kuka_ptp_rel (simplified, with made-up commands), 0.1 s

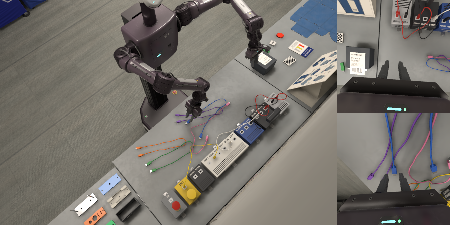R joints 97 -3 -131 84 -73 11 -92, 439 -95 46, -3 -41 -91, 100 -6 0, 30. L joints 114 73 -113 99 -75 0 -65, 515 412 212, 25 0 -97, 0 -100 0, 26. Torso joints 760. Base. Camera 946 -539 1438, -40 24 -88, 67 74 -10

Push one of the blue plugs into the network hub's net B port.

R: PTP_REL {A1 -0.97, A2 -0.39, A3 -0.53, A4 -1.04, A5 0.48, A6 -0.33, A7 -0.21}
